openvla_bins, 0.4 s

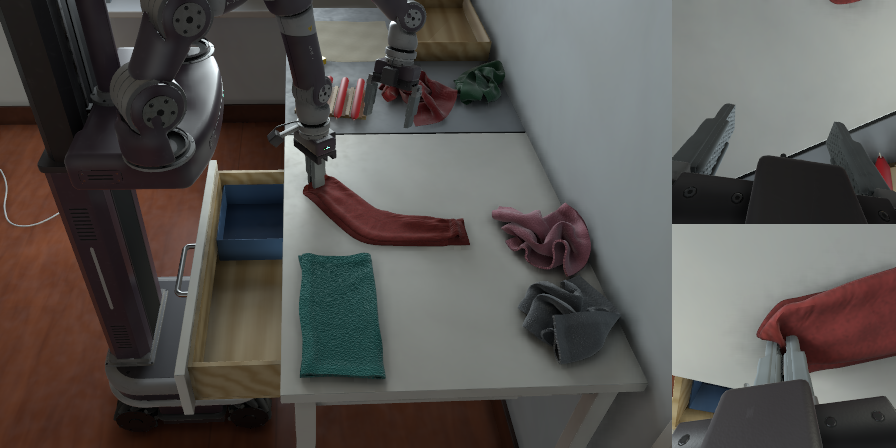R -44 -99 1384, 2 77 63, 58 51 -64, 7. L 120 -250 1431, -16 89 44, -85 -34 39, 94. Base. Camera 1015, 2 -74 -67

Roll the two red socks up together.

129 123 122 151 116 142 20 128 128 128 128 128 128 254 128 128 128
